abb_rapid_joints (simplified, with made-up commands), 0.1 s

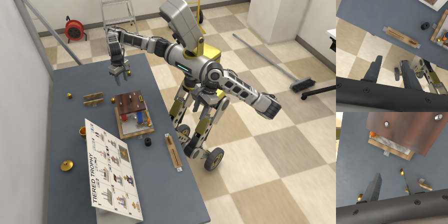R joints 111 61 -87 118 -70 104 -37, 355 -241 194, 0 1 -100, 99 13 0, 47. L joints 120 73 -73 120 -67 109 37, 333 287 293, 28 -9 -95, -29 -96 0, 42. Torso joints 275. Base. Camera 943 732 1106, -47 -49 -73, -69 72 -4
T_ROB_R: MoveAbsJ [111.0,61.2,-86.8,118.4,-70.1,103.5,-37.3], v10, fine, tool0;
T_ROB_R: g_MoveTo 46.5;
T_ROB_L: MoveAbsJ [119.8,72.6,-72.8,120.0,-67.2,109.3,36.9], v10, fine, tool0;
T_ROB_L: g_MoveTo 42.0;
Set_torso [275.0];
Set_base [0.0,0.0,0.0];

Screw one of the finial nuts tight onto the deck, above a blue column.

T_ROB_R: MoveAbsJ [108.1,63.3,-90.2,113.8,-76.0,101.2,-53.8], v300, fine, tool0;
T_ROB_L: MoveAbsJ [119.8,72.6,-72.8,120.1,-67.3,109.3,36.9], v10, fine, tool0;
